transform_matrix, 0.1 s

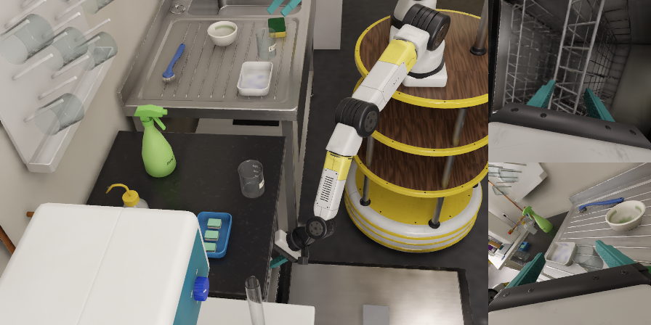R 571 0 1063, 63 64 -43, 52 -76 -38, 110. L 577 732 570, 76 13 -64, 64 0 76, 65. Camera 333 1723 2091, 17 -68 -72, -98 -15 -9
right matrix: 0.573 0.522 0.632 0.571 -0.014 -0.765 0.644 0.000 0.819 -0.378 -0.431 1.063; gripper: 0.110
left matrix: -0.095 0.645 0.759 0.577 0.992 -0.002 0.126 0.732 0.083 0.764 -0.639 0.570; gripper: 0.065

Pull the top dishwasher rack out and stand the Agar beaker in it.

right matrix: 0.572 0.522 0.632 0.571 -0.014 -0.764 0.645 0.000 0.820 -0.378 -0.430 1.063
left matrix: -0.095 0.644 0.759 0.577 0.992 -0.003 0.126 0.732 0.084 0.765 -0.639 0.570; gripper: 0.025
